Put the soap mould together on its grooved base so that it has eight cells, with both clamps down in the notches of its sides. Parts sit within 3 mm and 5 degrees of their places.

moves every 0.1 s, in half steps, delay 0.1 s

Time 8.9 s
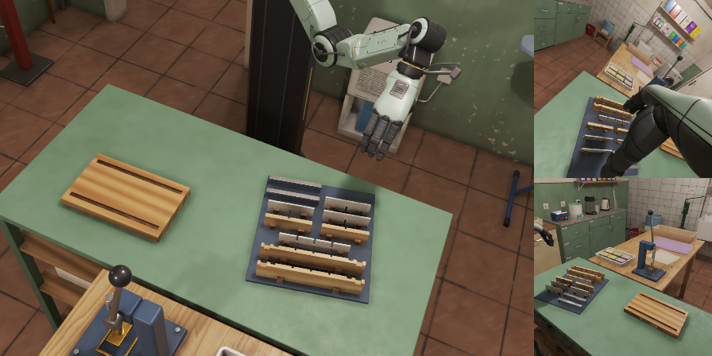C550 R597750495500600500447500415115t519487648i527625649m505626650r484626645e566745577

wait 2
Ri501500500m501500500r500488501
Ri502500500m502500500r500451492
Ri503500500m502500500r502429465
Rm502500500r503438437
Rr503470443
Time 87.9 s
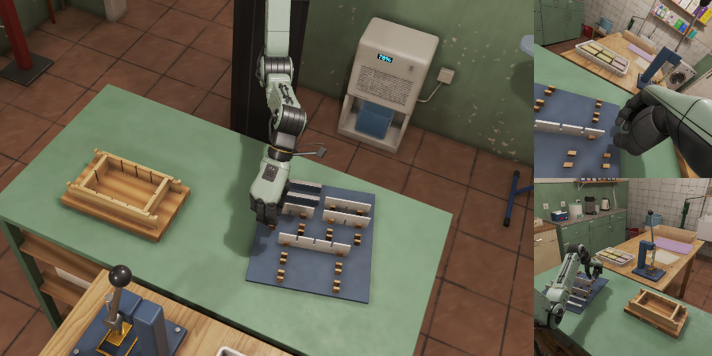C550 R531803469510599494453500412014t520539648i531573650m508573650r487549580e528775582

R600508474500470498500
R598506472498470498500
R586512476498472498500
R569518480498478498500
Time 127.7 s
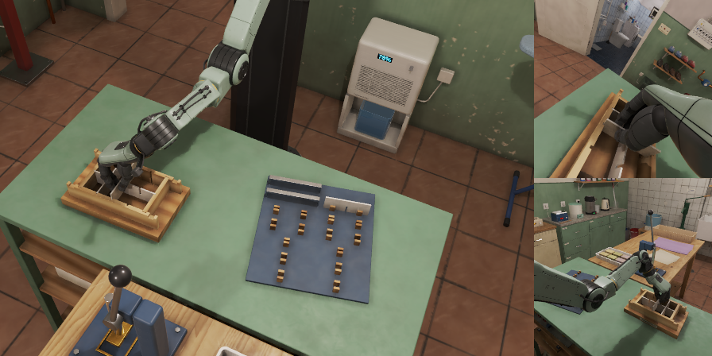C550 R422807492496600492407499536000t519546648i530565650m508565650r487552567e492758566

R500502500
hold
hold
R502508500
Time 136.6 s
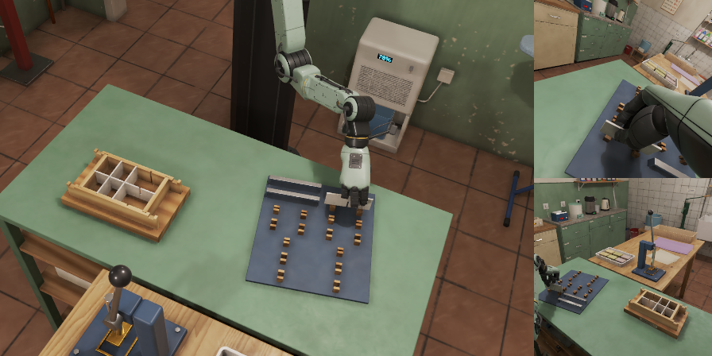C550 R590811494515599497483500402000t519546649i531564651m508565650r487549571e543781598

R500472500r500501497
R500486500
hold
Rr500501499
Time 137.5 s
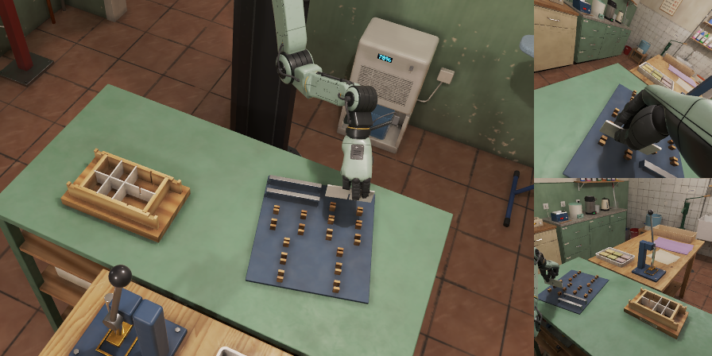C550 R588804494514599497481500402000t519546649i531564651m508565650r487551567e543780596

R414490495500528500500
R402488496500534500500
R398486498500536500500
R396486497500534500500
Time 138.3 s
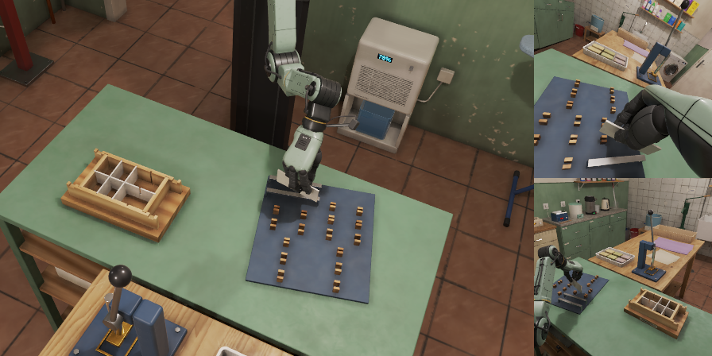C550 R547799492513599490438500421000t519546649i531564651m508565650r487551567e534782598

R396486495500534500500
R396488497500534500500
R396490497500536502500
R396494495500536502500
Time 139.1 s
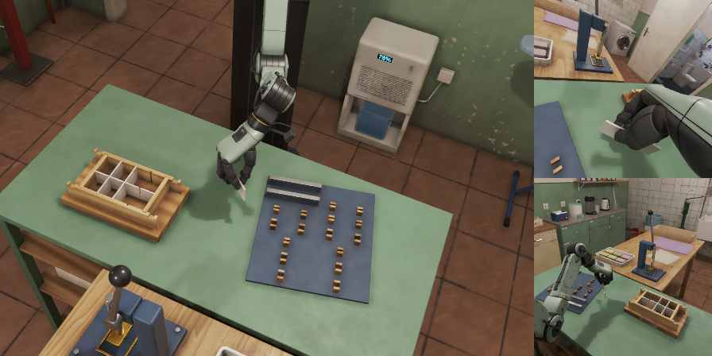C550 R501795491506599484407500464000t519546649i531564651m508565650r487551567e524780591

R396500495498534502500
R396500495500536502500
R396500495500536502500
R396500495500536502500
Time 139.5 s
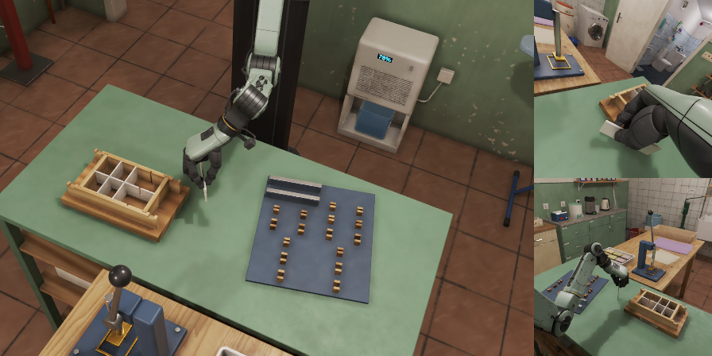C550 R477795490502598482400500490000t519546649i531564651m508565650r487551567e518776584

R396498495500536502500
R396498495498536502500
R398498494498534502500
R406500495500532502500
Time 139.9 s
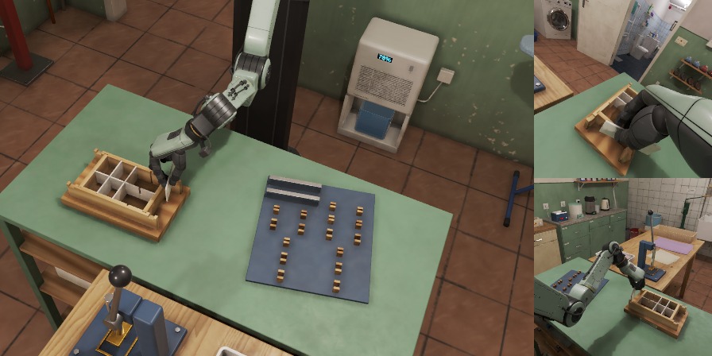C550 R454795489497598482402500518000t519546649i531564651m508565650r487551567e509770576

R416500496500530502500
R436504496500522502500
R458508497500514502500
R480510500
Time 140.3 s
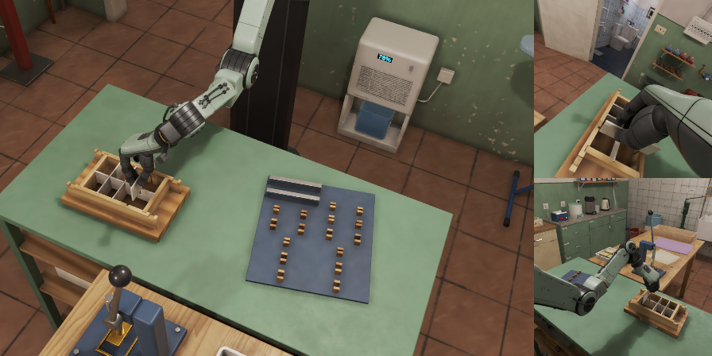C550 R435796488493598483408500539000t519546649i531564651m508565650r487551567e500762568

R494510499498502502500
R500510500
hold
R500502500
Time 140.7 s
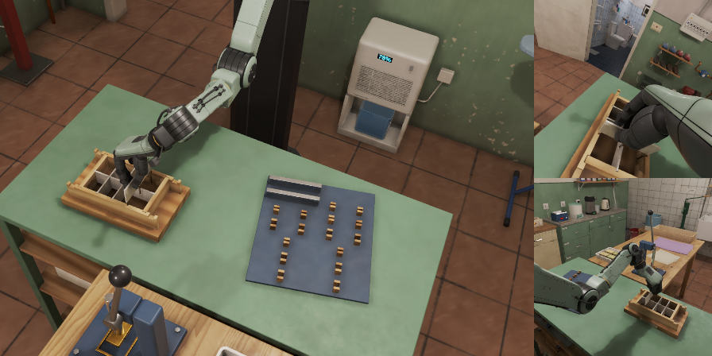C550 R432798488491598482409499542000t519546649i531564651m508565650r487551567e499761567

hold
hold
hold
R502502498502502500500
R504506499
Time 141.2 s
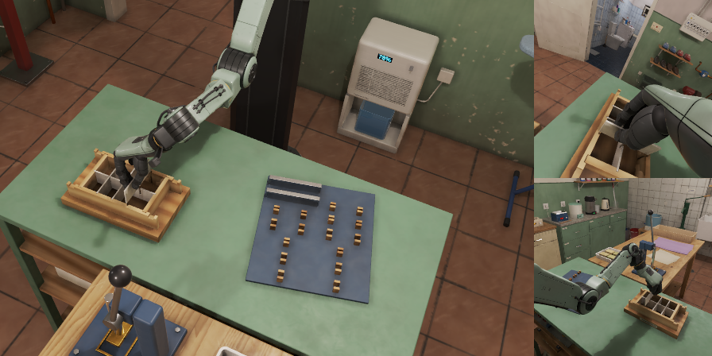C550 R432798488491598482409499541000t519546649i531564651m508565650r487551567e499761567

R502506498
R500506500
R500504502500500498500
R501506504
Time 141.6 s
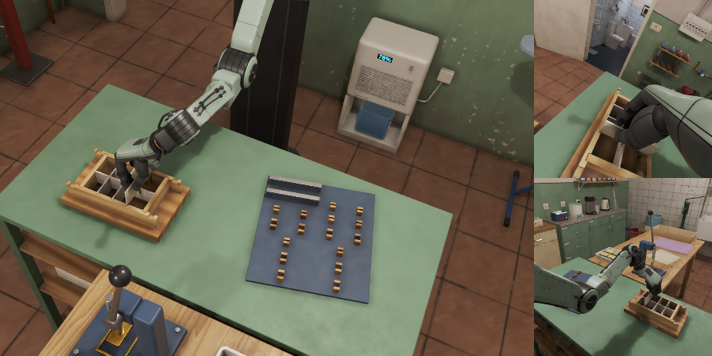C550 R433800488491598483409499542000t519546649i531564651m508565650r487551567e499761567

R502506502
R500506500502500500500t501511496i498493497m500496498
R500504498504500500500
R499504496504500499500
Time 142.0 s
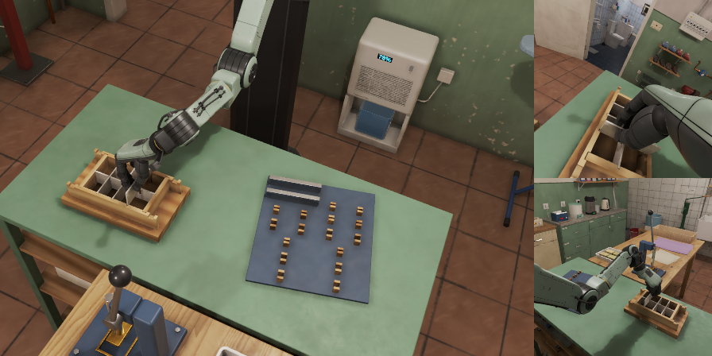C550 R433801488492598484409499542000t519546649i531563650m508565650r487551567e499761567

R498504498
R498504500502500498500
R500502500
hold
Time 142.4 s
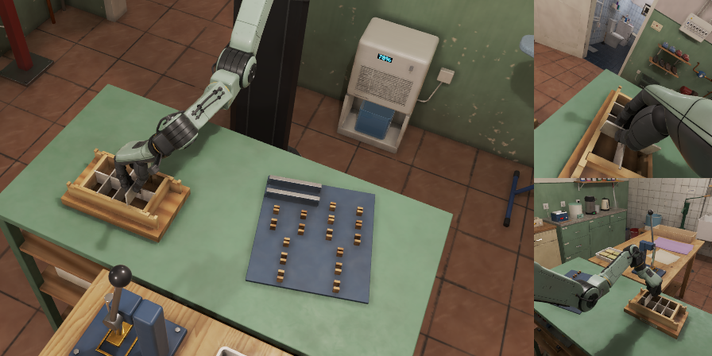C550 R433802488493599486409499542000t519546649i531563650m508565650r487551567e498760565

hold
R502508500502500498500
R500518500504500497500
R500518500
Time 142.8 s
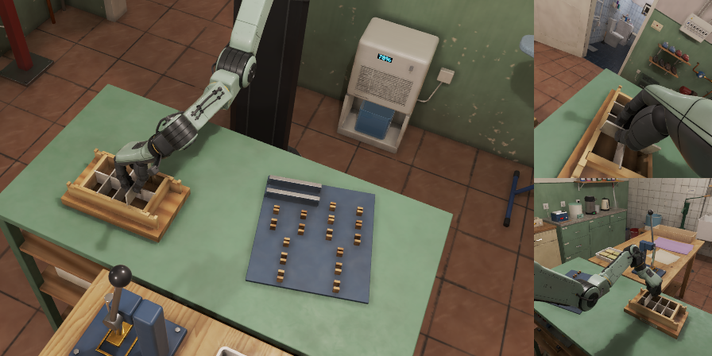C550 R433803488493599487409499542000t519546649i531563650m508565650r487551567e498759565

R500514498
R502512500
R502508500
R500506500
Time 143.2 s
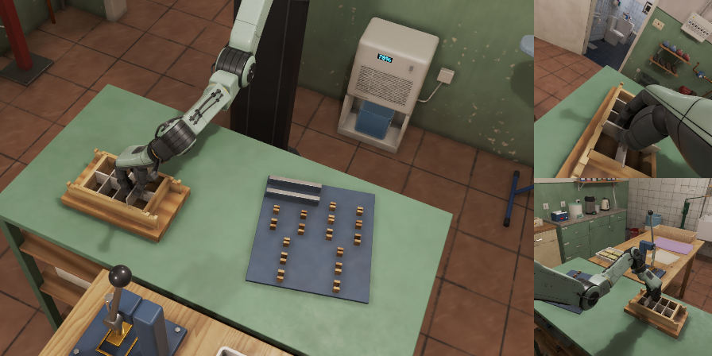C550 R433806488494599489409500542000t519546649i531563650m508565650r487551567e498759565

R500506500
hold
R500502500
hold
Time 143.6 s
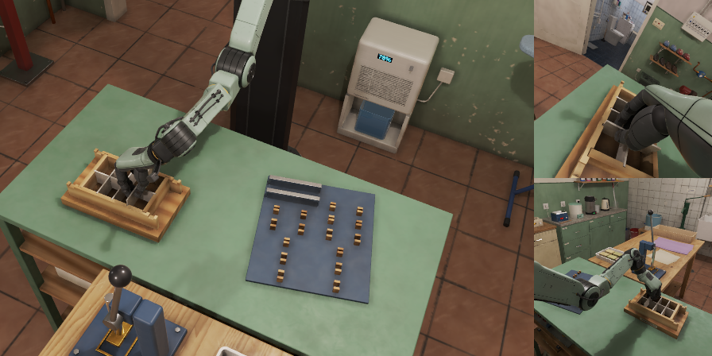C550 R433808488494599489409500542000t519546649i531563650m508565650r487551567e498759565

hold
R500510500
R500520498
R502522500
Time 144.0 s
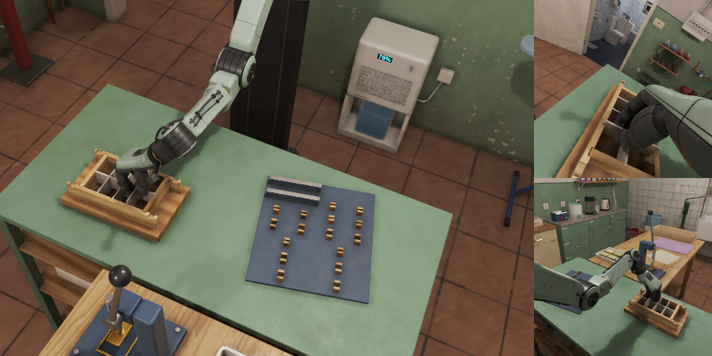C550 R433809488494599489409500542000t519546649i531563650m508565650r487551567e498759565

R502518500
R502514500
Rt501508498i499495499m500497499
R500502498t500503499i500498499m500499499
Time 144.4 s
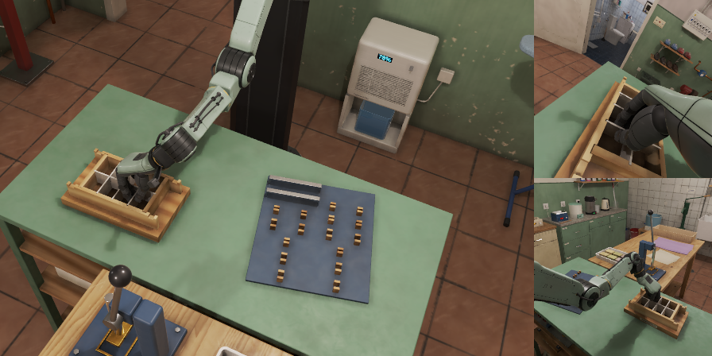C550 R433813488494599489409500542000t519546648i531564650m508565650r487551567e498759565

Rt500499500i500500499m500501500
Ri500501500
Rt500499500m500501500
R500500500t500499500i500501500m500501500
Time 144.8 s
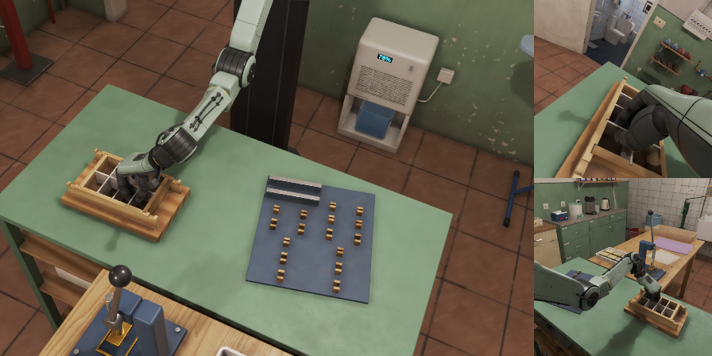C550 R433813488494599489409500542002t519544649i531565650m508567650r487551567e498759565

Rt500497500i499503500m500503500
Rt500494500i500507499m500506500r500499503
Rt501495500i500508500r500497507
Rt501498500i500505500m500503500r500498509
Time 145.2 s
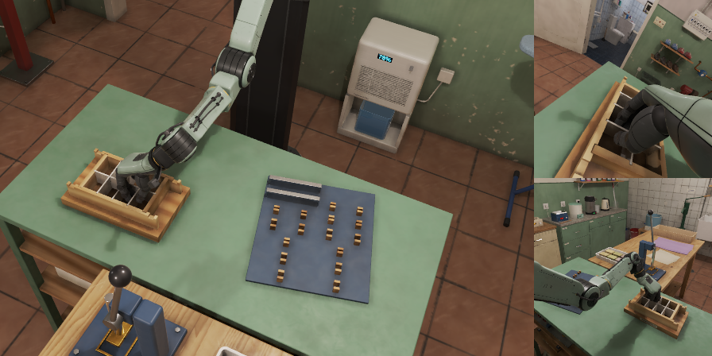C550 R433813488494599489409500542010t518541649i531569650m508571650r487551569e498759565

Ri500502500r500498508
Rr500500505
Rr500500503
Rr500500502
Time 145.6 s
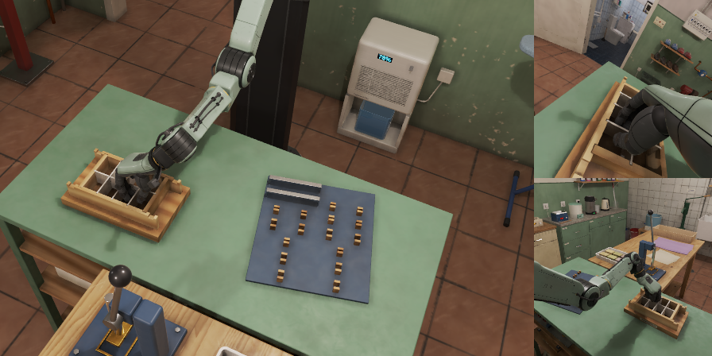C550 R433813488494599489409500542014t519540649i531573650m508573650r487548578e498759565

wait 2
R500480500
R504460500498498500500t500498500i500501500m500502500
R520446502500490500500t500495500i500505500m500505500
R539446507502482500500
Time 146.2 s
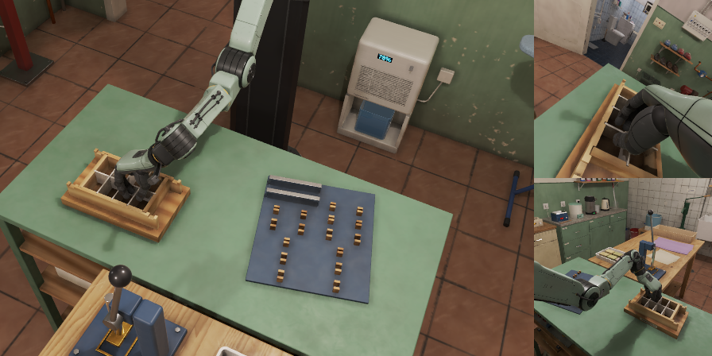C550 R433809488494599488409500542014t519540649i531573650m508573650r487548580e498759565

R559462509502474500500
R573484509502466498500
R577498510504464499500
R577502510504464499500
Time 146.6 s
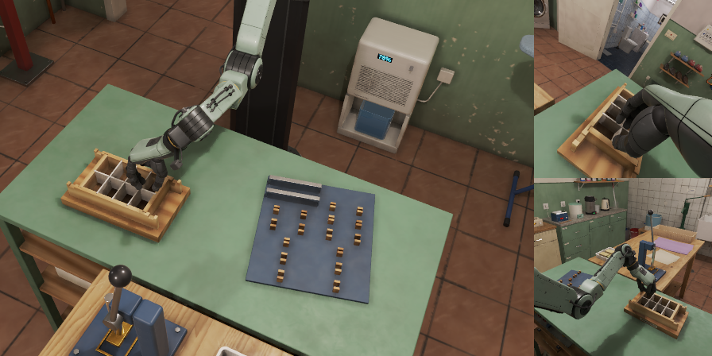C550 R445800489497599488403500524024t519535649i531578650m508578650r487548580e504766572

R577502511504464499500
R577500511502466498500
R577500510502466500500
R575502509502464500500
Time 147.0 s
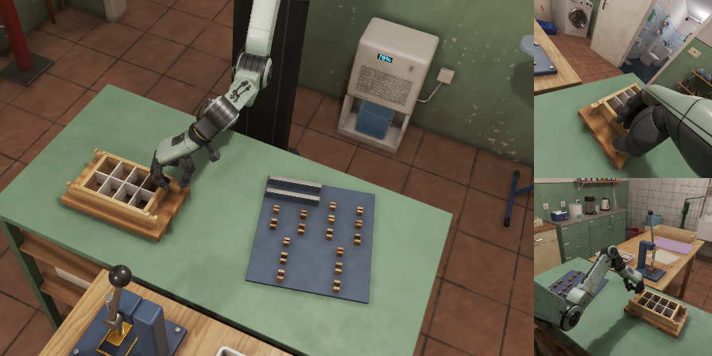C550 R462800492500599490400500496024t519535649i531578650m508578650r487548580e512774581

R575502509502464498500
R575500509504464499500
R575500509504466500500
R577502510502466500500
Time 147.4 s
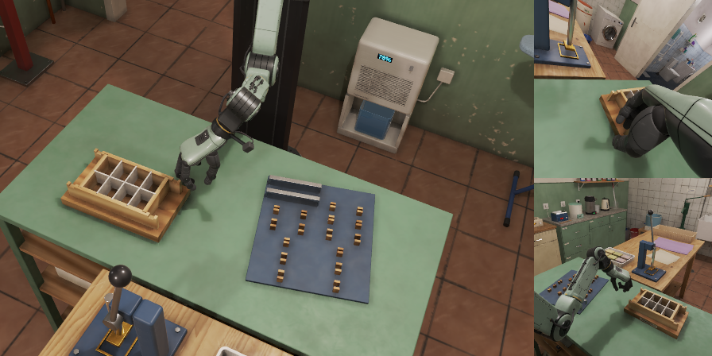C550 R479800494502600492405500469024t519535649i531578650m508578650r487548580e518779589

R577504510502464498500
R577506510502464498500
R575510509502464500500
R575512511502464500500
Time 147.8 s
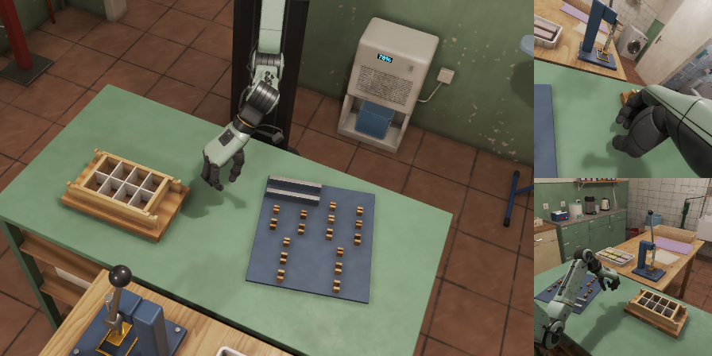C550 R497801496503600495417500445024t519535649i531578650m508578650r487548580e523782596

R577514511502466500500
R577516510502466500500
R577516510502464500500
R575516509502464500500
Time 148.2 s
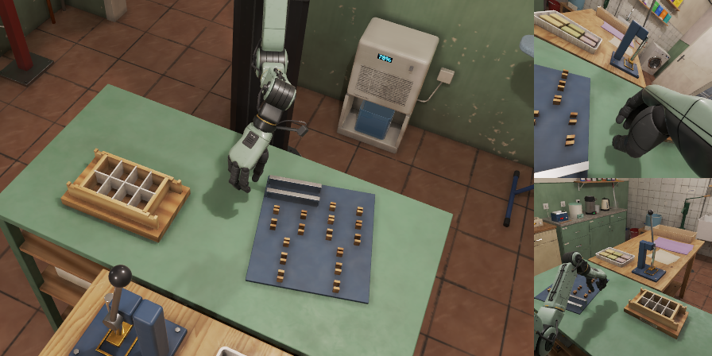C550 R514804498502600497435500424024t519535649i531578650m508578650r487548580e526784603

R575516509502466500500
R577516510500466500500
R577516510500464500500
R573518511502466500500
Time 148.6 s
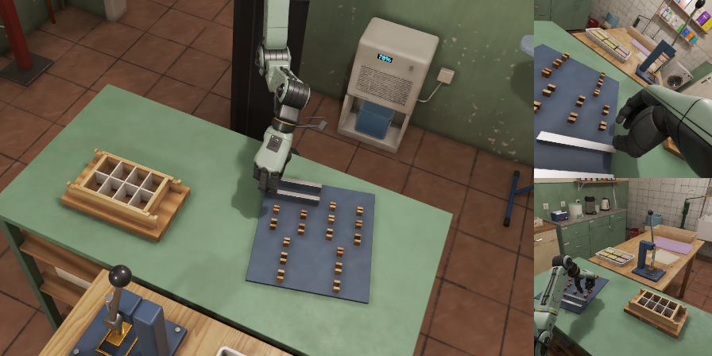C550 R531808500501600499457500410024t519535649i531578650m508578650r487548580e528785608

R565522510502470500500
R554524507500476500500
R534524504500484500500
R516520502500492500500
